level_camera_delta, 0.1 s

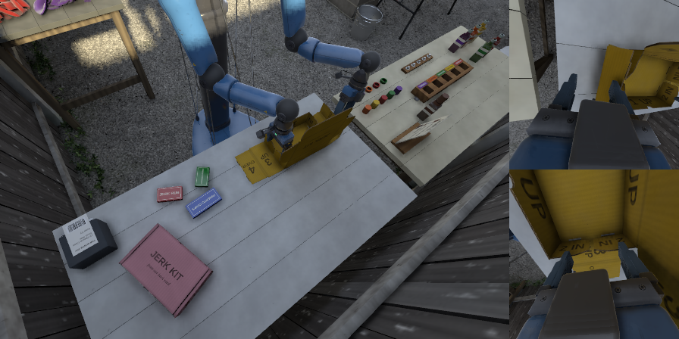R 156 811 498, 1 100 -1, 55 -2 -83, 86. L 451 793 679, -14 94 -31, -82 -29 -50, 62. Base. Camera 893, 7 90 43, 100 -8 0

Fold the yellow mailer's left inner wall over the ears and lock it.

R496519503501500501502 L473488478480495502518 B500500500
